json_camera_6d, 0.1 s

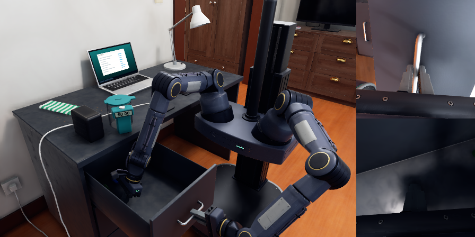R -232 364 1075, -35 91 22, -60 -40 70, 0. L 60 353 934, -73 -9 68, -19 -93 -33, 10. Camera 864, 1 -87 -49
{"right": {"position": [-0.232, 0.364, 1.075], "rotation": [-0.720, -0.114, -0.684, -0.599, -0.395, 0.696], "gripper": 0.000}, "left": {"position": [0.060, 0.353, 0.934], "rotation": [-0.661, 0.367, -0.655, -0.188, -0.926, -0.329], "gripper": 0.010}}

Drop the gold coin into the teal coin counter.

{"right": {"position": [-0.232, 0.361, 1.074], "rotation": [-0.752, -0.040, -0.658, -0.592, -0.399, 0.701], "gripper": 0.040}, "left": {"position": [0.060, 0.354, 0.932], "rotation": [-0.659, 0.367, -0.657, -0.190, -0.926, -0.327], "gripper": 0.000}}
